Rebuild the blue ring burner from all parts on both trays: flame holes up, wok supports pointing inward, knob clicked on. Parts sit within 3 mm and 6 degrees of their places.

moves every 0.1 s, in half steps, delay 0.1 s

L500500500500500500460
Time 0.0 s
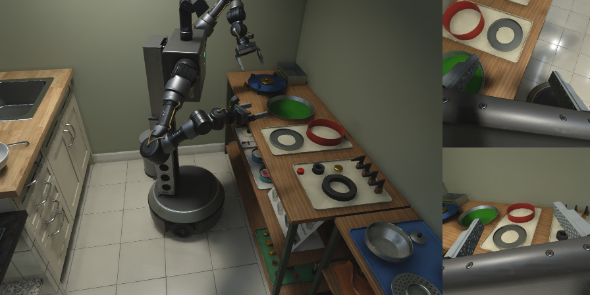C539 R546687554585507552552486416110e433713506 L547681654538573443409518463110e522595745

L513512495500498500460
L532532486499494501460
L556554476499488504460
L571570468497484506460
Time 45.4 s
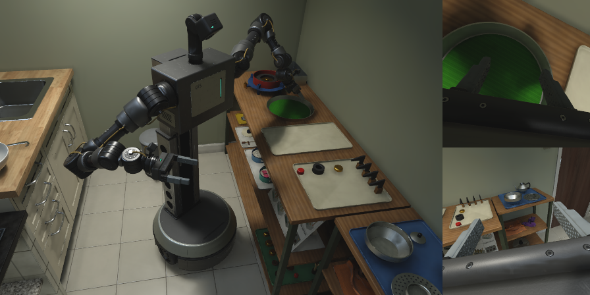C539 R479687446598507483484486402110e363713483 L629739677561576521532499405078e563640701

L533506375499542499500e543542486
L526506373500542500500e546546483
L521508371500542500500
L514506369500540500500
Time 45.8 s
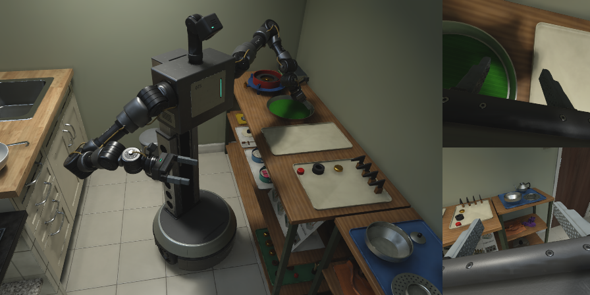C539 R479687446598507483484486402110e363713483 L635741656565576505508499400078e570646699

L505508370500540500500
L501506368500540500500
L494506370500538500500
L490506372499538499500
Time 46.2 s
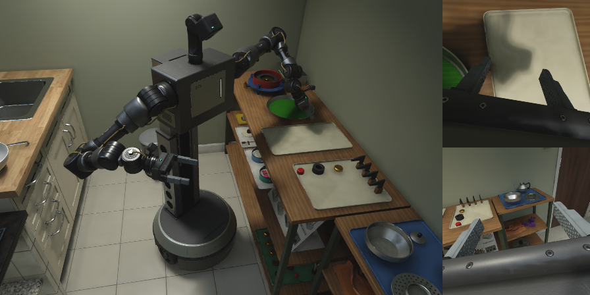C539 R479687446598507483484486402110e363713483 L637742627563576485478500403078e583657691

L487508372500536500500
L487508372500538500500
L485506370500538500500
L484506372500538500500
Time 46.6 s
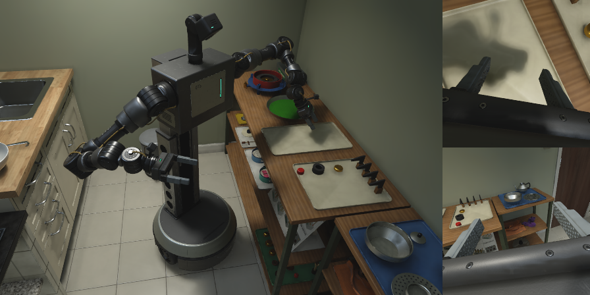C539 R479687446598507483484486402110e362713483 L635743604559576472457500410078e591665684

L484504372499536501500
L485506373499536501500
L485506373500538500500e545538421
L484506372500538500500
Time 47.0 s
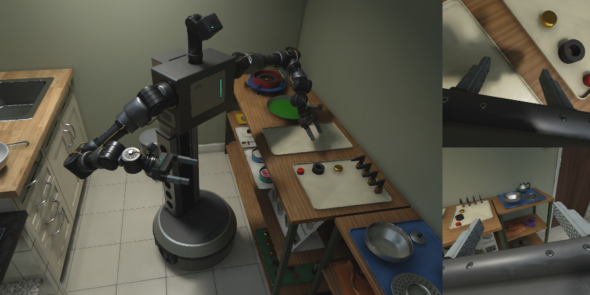C539 R479687446598507483484486402110e363713483 L632745579549576458436500424078e601675670

L484506372500538500500
L481508377500536500500
L486506396500530500500
L488504420500524500500
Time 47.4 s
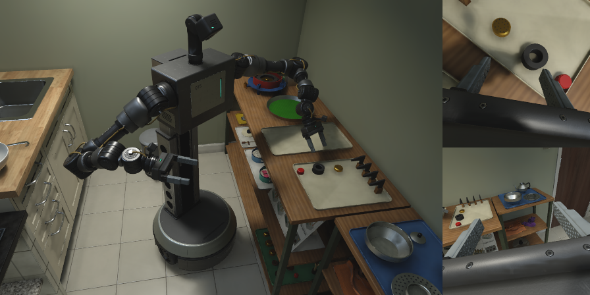C539 R479687446598507483484486402110e362713483 L629746554537576447418500443078e608682653

L495500453500514500500
hold
hold
hold
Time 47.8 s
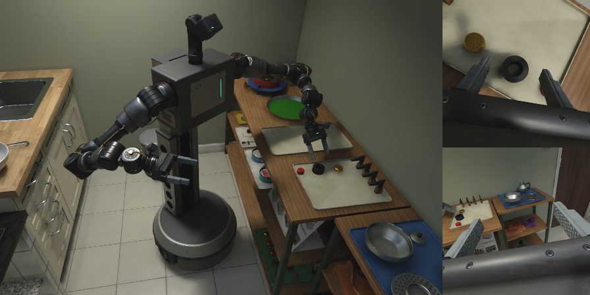C539 R479687446598507483484486402110e363713483 L627747543531577444412500452078e611685644

hold
L501522490
L501546482
L502564480
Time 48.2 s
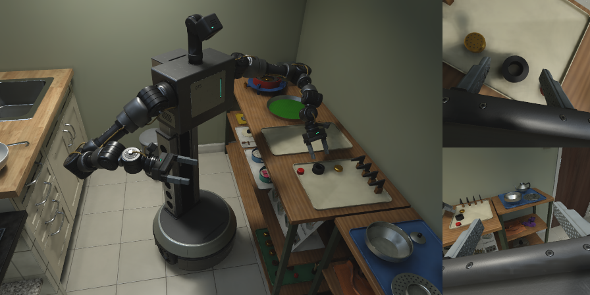C539 R479687446598507483484486402110e363713483 L628749542531577444412500452078e611687643

L505566486
L504558490
L503544491
L503522494
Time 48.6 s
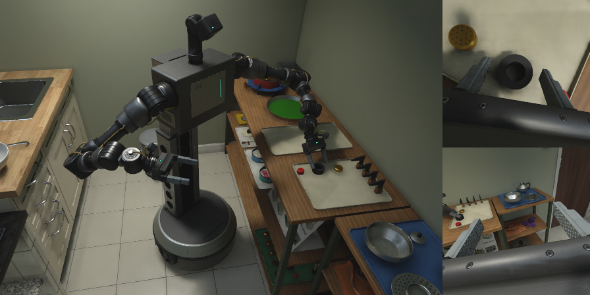C539 R479687446598507483484486402110e363713483 L628761539531577444412500452078e609694640

hold
L501500499
L500500500500502500460
L500500500500502500460
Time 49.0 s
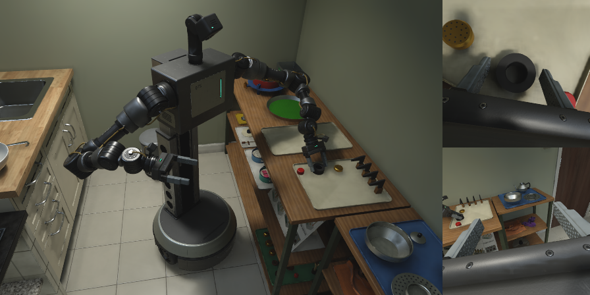C539 R479687446598507483484486402110e363713483 L629763538531577443412500452078e609694640

L500498500500500500460
L500498500500500500460
L500498500500500500460
L500500500500500500490
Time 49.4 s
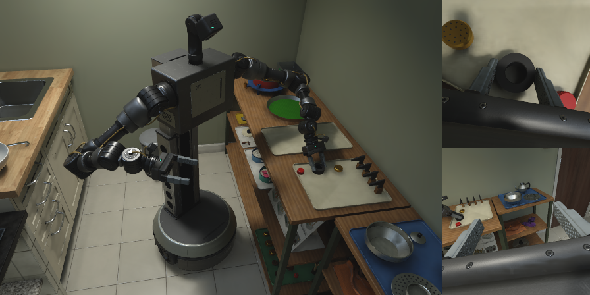C539 R479687446598507483484486402110e363713483 L629763538530577443412500453057e609694640

L500500500500500500490
L500500500500500500490
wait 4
L500472511500496500500e505478510
L504448528500492500500
L510440562499484499500
L512460597499476499500
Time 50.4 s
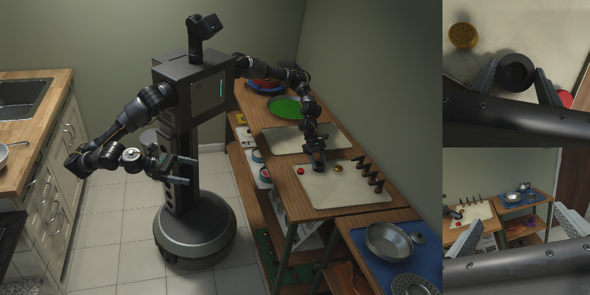C539 R479687446598507483484486402110e363713483 L629759541532577444413500450057e610691642

L516474620499468499500
L517482624500468500500
L517486621500468500500
L519488623500468500500
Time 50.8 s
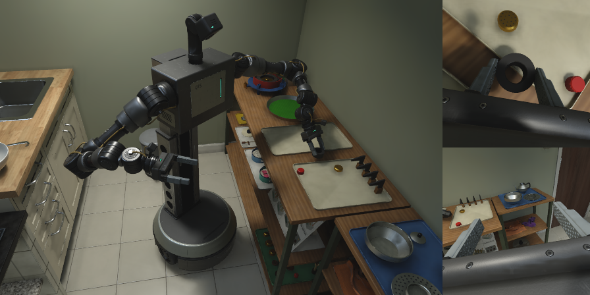C539 R479687446598507483484486402110e363713483 L632752565543576452426500433057e604682662

L516488623500468500500
L515486624500468500500
L515486624500468500500
L516486623500468500500
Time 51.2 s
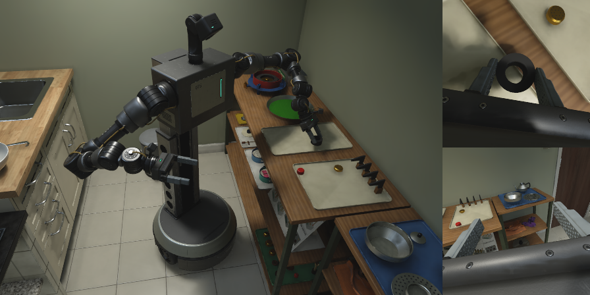C539 R479687446598507483484486402110e363713483 L635750586552576461440500420057e598674674

L516488623500468500500
L515488624500468500500
L513486626500468500500
L509486624500468500500e449448545
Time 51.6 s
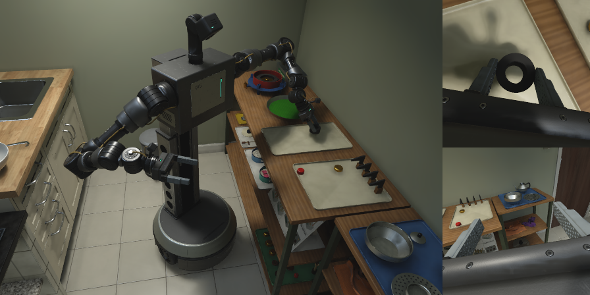C539 R479687446598507483484486402110e363713483 L638748610559576473459500409057e589663686

L503486624500466500500
L500486624500466500500
L496486626501466499500
L491486623501466499500
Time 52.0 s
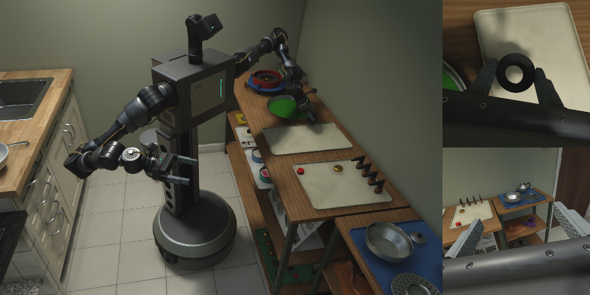C539 R479687446598507483484486402110e363713483 L640745638563576488483499402057e577650695

L483486625500466500500
L481486625500466500500e448458523
L476486624500466500500e451464520
L472486620500466500500e450462518
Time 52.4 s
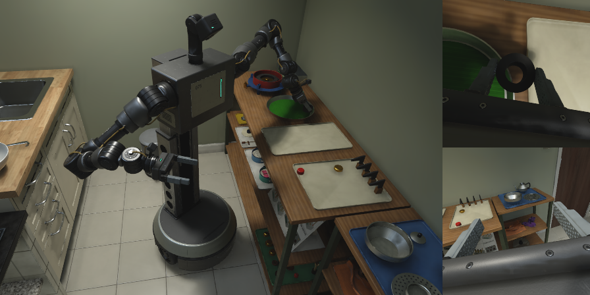C539 R479687446598507483484486402110e363713483 L637743662565576504506499400057e567642699

L465486618500466500500e455462513
L462486618501466501500e454464511
L458484617501466501500
L452486617500466500500
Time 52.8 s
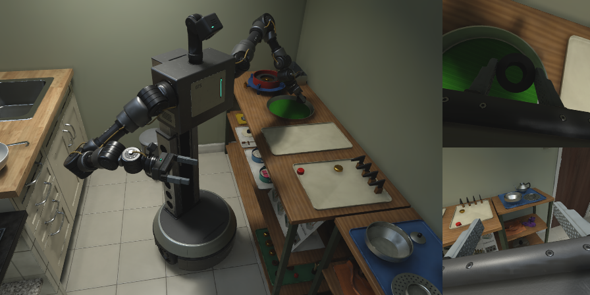C539 R479687446598507483484486402110e363713483 L631741683562576516526499403057e560636701

L448484616501466499500
L444486612501466499500
L442486610500466500500
L439486611500466500500e459482505
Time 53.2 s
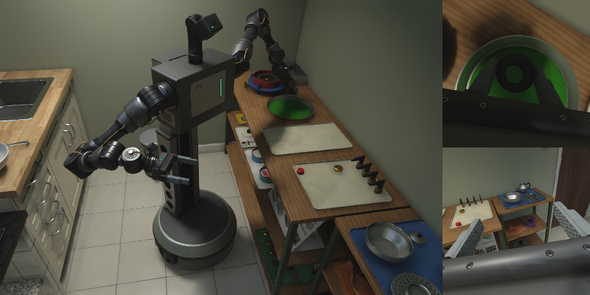C539 R479687446598507483484486402110e363713483 L620738708556576532550499413057e550629703

L438484609501466501500e459484505
L439486608501466501500
L439484611500466500500
L438486609500466500500
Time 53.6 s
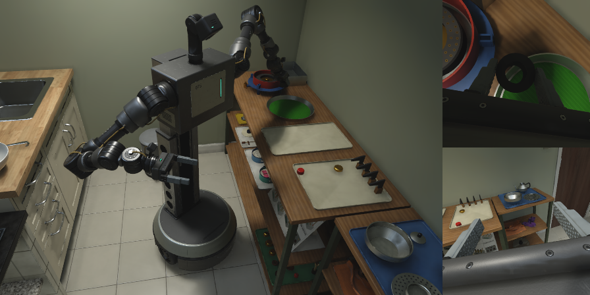C539 R479687446598507483484486402110e363713483 L609736727548577543566500425057e544627704

L438486606501466499500
L436486608503466500500
L439486608500466500500e479508508
L440492603500468500500
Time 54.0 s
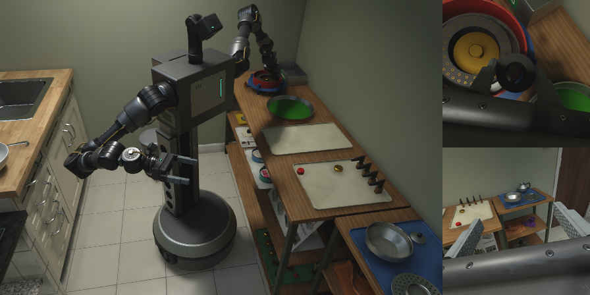C539 R479687446598507483484486402110e363713483 L597734749537576553582499442057e539626704

L451510581500474500500
L467522555501482501500
L485520524
L496508507
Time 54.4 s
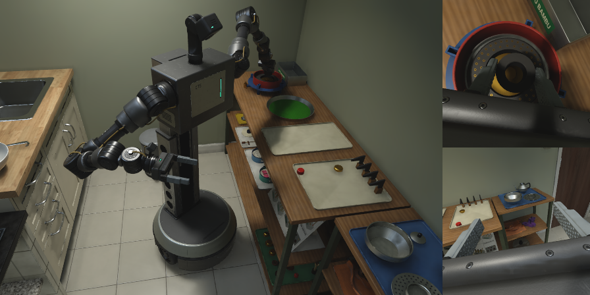C539 R479687446598507483484486402110e363713483 L587735766527577558591499458057e537630706

hold
hold
hold
hold
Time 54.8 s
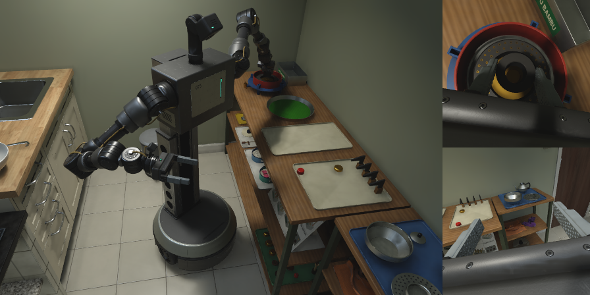C539 R479687446598507483484486402110e363713483 L587737766526577559591500459057e538631707

L503508500
L506518500499500499500
L506526500
L503528497
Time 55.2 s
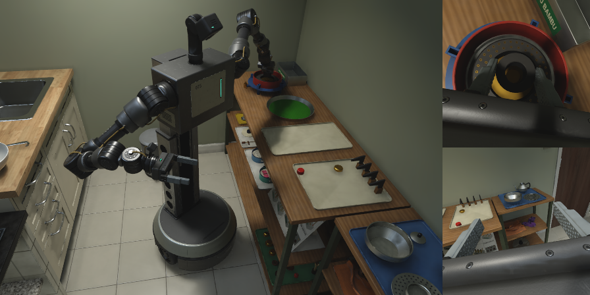C539 R479687446598507483484486402110e363713483 L587738767526577558591500459057e538633707

L500526497
L500526497
L500526500
L500524500
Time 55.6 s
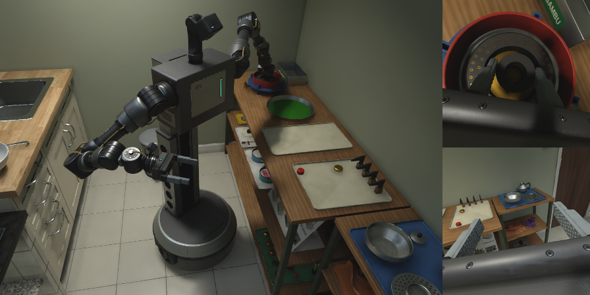C539 R479687446598507483484486402110e363713483 L588744767527577558591499459057e540637708

L499514499
L499504499
hold
hold
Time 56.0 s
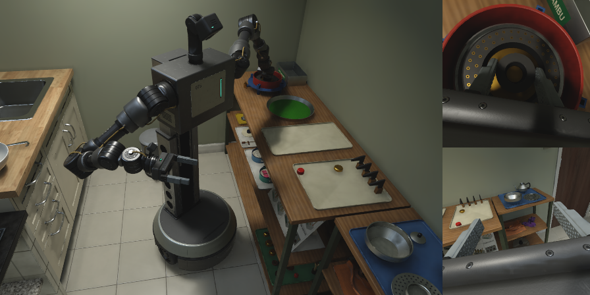C539 R479687446598507483484486402110e363713483 L588747767527577558591499459057e541640709

L500502500499500501513
hold
hold
hold
hold
